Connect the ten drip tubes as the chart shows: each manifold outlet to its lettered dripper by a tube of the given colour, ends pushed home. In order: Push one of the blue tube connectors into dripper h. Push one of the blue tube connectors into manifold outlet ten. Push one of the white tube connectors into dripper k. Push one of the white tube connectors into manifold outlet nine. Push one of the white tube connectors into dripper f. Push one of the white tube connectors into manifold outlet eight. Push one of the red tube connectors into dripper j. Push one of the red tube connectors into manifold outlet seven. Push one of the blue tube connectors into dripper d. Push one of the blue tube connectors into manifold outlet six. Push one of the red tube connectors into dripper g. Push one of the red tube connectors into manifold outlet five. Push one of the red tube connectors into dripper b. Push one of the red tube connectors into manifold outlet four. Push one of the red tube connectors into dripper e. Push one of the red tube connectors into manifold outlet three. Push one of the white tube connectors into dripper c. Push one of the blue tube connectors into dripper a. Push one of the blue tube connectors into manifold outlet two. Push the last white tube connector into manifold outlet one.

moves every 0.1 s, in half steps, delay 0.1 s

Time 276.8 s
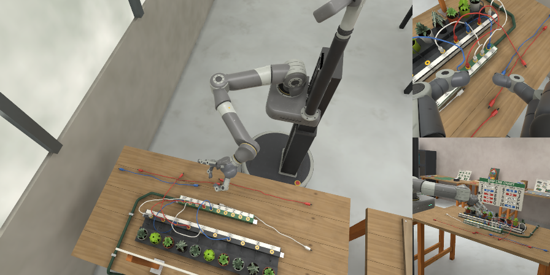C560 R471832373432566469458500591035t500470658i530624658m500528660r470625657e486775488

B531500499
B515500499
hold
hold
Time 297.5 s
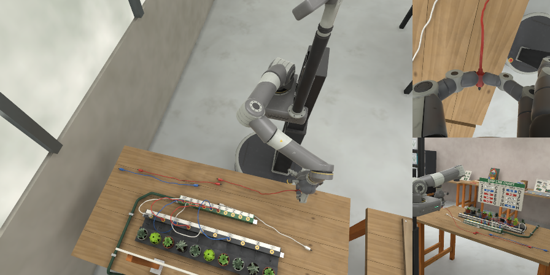C560 R581840363480598503503498600006t500483658i530608670m500512660r470605671e522741420

R441400518504486514500e489426540
R441402524503484516500t500513492i500504497m500479487r500497502e488428546
R441404532501484516500e484430555
R441408540498484514500t500514491i500504497m500478486r500497502e480430565
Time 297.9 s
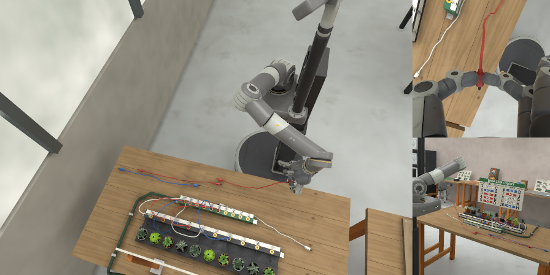C560 R569821367471596501493497600005t500483658i530607671m500512660r470602672e519729427

R442412546496484514500e477432573
R442414554497484516500t500515491i500504497m500477485r500497501e477434581
R442416560497482516500e479438589
R442416562497482516500t500516490i500504498m500476484r500498501e479444595
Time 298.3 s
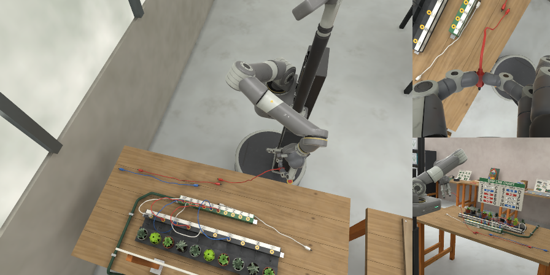C560 R555799379461591491478500598005t500483658i530605672m500512660r470598674e511711449

R442418560497484516500m500475483r500498501e479452597
R448428554497486516500e483464589
R458440545498488514500t500516489i500499500m500475482r500498501e489474574
R467456531500492510500i500497502r500498501e494484554
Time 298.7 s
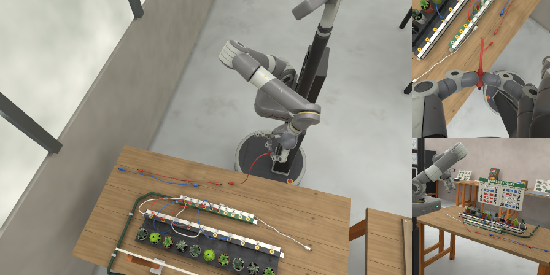C560 R544785389454587483468501595005t500483658i530609670m500512660r470597675e507705465

R479470519500496506500i500495503e497490534
R490486510500498504500e500494514
R498496504
Ri500498501
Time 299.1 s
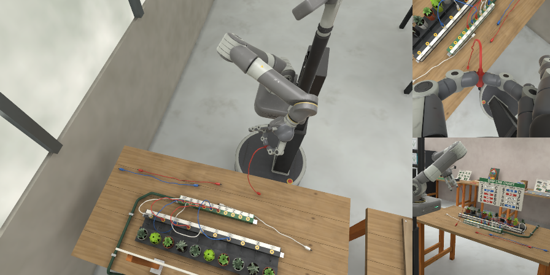C560 R541779393451585481464500593005t500483658i530604672m500512660r470596676e505703474

hold
Ri500498501
hold
Ri500498501
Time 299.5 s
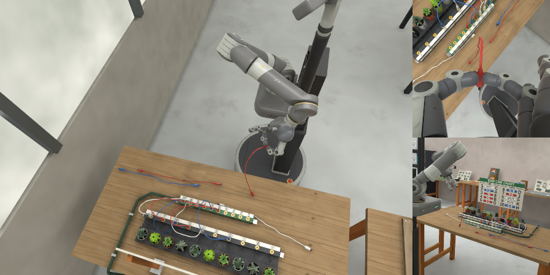C560 R540779393451585481465500593005t500483658i530602673m500512660r470595676e505702474

hold
hold
Ri500498501
R500498500
Re504506504
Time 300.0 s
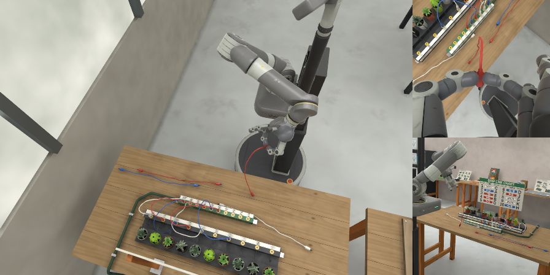C560 R540779393451585481465500594005t500483658i530600674m500512660r470595676e505702474

Re506512506
Re506516508
Re508516510
R500498500e508520512
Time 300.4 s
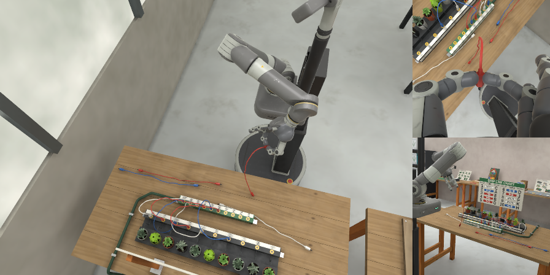C560 R540779393451585481465500594005t500483658i530599675m500512660r470595676e506704475

Re510524512
Re510526512
Re512526512
Re512526512
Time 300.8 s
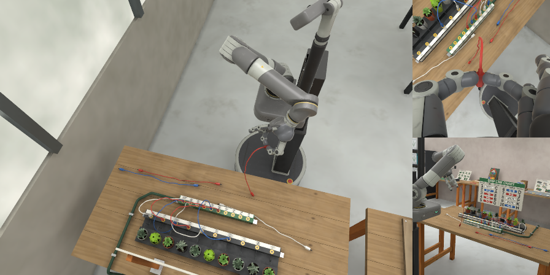C560 R540779393451585481465500593005t500483658i530599675m500512660r470595676e508711479

Re512526512
Re512526510
Re512526510
R500500500e512526508
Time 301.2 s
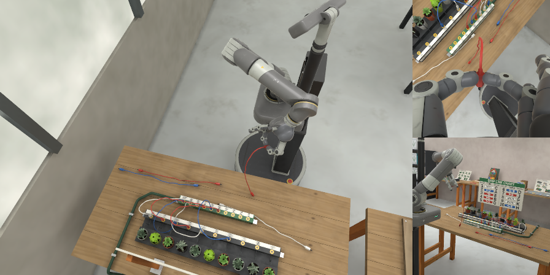C560 R540779393451585481465500594005t500483658i530599675m500512660r470595676e510717481

Re512526508
Re512522506
Re510516504
R500502500e506512502
